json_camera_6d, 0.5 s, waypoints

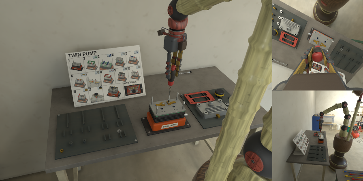R 159 -80 956, 0 80 59, -72 41 -56, 32. Base. Camera 1582, 0 -81 -59
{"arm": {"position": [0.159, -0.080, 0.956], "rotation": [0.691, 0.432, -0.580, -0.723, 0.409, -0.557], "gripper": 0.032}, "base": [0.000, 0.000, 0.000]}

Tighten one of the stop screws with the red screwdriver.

{"arm": {"position": [0.154, -0.078, 0.951], "rotation": [0.968, -0.145, 0.203, 0.249, 0.580, -0.776], "gripper": 0.022}, "base": [0.000, 0.000, 0.000]}
